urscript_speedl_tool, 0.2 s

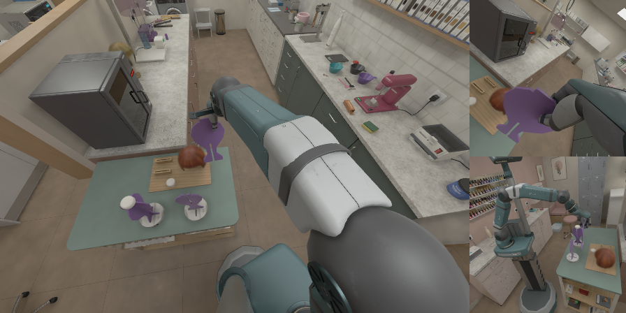R -79 436 415, -10 99 -6, -23 3 97, 1, tips 15 38 124, 20 53 126, 3 54 125. Base. Head 63 57. Camera 970, 0 84 54, 100 0 0

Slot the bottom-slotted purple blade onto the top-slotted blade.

speedl(in_tool([0.000, 0.000, -0.003, 0.00, 0.00, -0.01]), a=5)
rq_move(255)
set_thumb([0.000, 0.000, 0.000])
set_index([0.000, 0.000, 0.000])
set_middle([0.000, 0.000, 0.000])
set_base([0.281, 0.015, 0.59])
set_head([0.00, 0.00])
